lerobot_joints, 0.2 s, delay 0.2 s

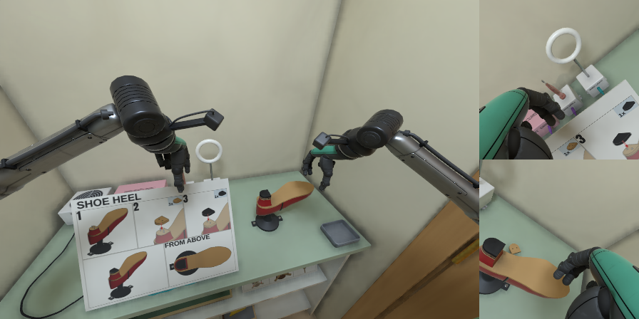R joints 29 65 -7 123 60 -89 33, 451 -313 1127, 0 0 -100, 100 0 0, 60, tips 15 9 124, 24 85 126, 6 85 125, -10 40 67, -21 39 60. L joints 83 36 -62 117 57 -105 69, 453 68 1179, -1 1 -100, -100 -2 1, 60, tips 15 -9 124, 24 -85 126, 6 -85 125, -10 -40 67, -21 -39 60. Torso joints 342. Base. Camera 107 -17 1424, 85 -15 -51, -18 -98 1
{"right_j1.pos": 28.5, "right_j2.pos": 65.3, "right_j3.pos": -7.2, "right_j4.pos": 123.5, "right_j5.pos": 59.6, "right_j6.pos": -88.7, "right_j7.pos": 33.0, "right_grip.pos": 63, "right_thumb_x.pos": 15.2, "right_thumb_y.pos": 9.3, "right_thumb_z.pos": 124.4, "right_index_x.pos": 23.6, "right_index_y.pos": 84.5, "right_index_z.pos": 125.7, "right_middle_x.pos": 6.1, "right_middle_y.pos": 84.8, "right_middle_z.pos": 125.4, "right_ring_x.pos": -10.0, "right_ring_y.pos": 40.1, "right_ring_z.pos": 66.6, "right_little_x.pos": -21.0, "right_little_y.pos": 38.6, "right_little_z.pos": 59.8, "left_j1.pos": 83.4, "left_j2.pos": 35.7, "left_j3.pos": -61.8, "left_j4.pos": 117.4, "left_j5.pos": 56.6, "left_j6.pos": -104.6, "left_j7.pos": 68.6, "left_grip.pos": 63, "left_thumb_x.pos": 15.2, "left_thumb_y.pos": -9.3, "left_thumb_z.pos": 124.4, "left_index_x.pos": 23.8, "left_index_y.pos": -84.6, "left_index_z.pos": 125.6, "left_middle_x.pos": 5.9, "left_middle_y.pos": -84.7, "left_middle_z.pos": 125.4, "left_ring_x.pos": -10.0, "left_ring_y.pos": -40.3, "left_ring_z.pos": 66.5, "left_little_x.pos": -21.4, "left_little_y.pos": -39.1, "left_little_z.pos": 59.8, "t1.pos": 342.4, "forward.pos": 0.0, "left.pos": 0.0, "turn_left.pos": 0.0}

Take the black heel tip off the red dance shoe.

{"right_j1.pos": 1.6, "right_j2.pos": 66.0, "right_j3.pos": 12.7, "right_j4.pos": 123.5, "right_j5.pos": 58.7, "right_j6.pos": -79.3, "right_j7.pos": 25.9, "right_grip.pos": 51, "right_thumb_x.pos": 15.2, "right_thumb_y.pos": 14.4, "right_thumb_z.pos": 124.4, "right_index_x.pos": 23.6, "right_index_y.pos": 82.0, "right_index_z.pos": 125.7, "right_middle_x.pos": 6.1, "right_middle_y.pos": 81.1, "right_middle_z.pos": 124.9, "right_ring_x.pos": -10.0, "right_ring_y.pos": 40.2, "right_ring_z.pos": 65.5, "right_little_x.pos": -20.9, "right_little_y.pos": 39.0, "right_little_z.pos": 59.4, "left_j1.pos": 88.0, "left_j2.pos": 16.6, "left_j3.pos": -67.5, "left_j4.pos": 100.1, "left_j5.pos": 51.3, "left_j6.pos": -104.2, "left_j7.pos": 72.5, "left_grip.pos": 51, "left_thumb_x.pos": 15.2, "left_thumb_y.pos": -14.4, "left_thumb_z.pos": 123.9, "left_index_x.pos": 23.3, "left_index_y.pos": -82.1, "left_index_z.pos": 125.6, "left_middle_x.pos": 5.8, "left_middle_y.pos": -80.8, "left_middle_z.pos": 125.2, "left_ring_x.pos": -10.0, "left_ring_y.pos": -40.4, "left_ring_z.pos": 65.5, "left_little_x.pos": -21.3, "left_little_y.pos": -39.1, "left_little_z.pos": 59.3, "t1.pos": 342.0, "forward.pos": 0.0, "left.pos": 0.0, "turn_left.pos": 0.0}
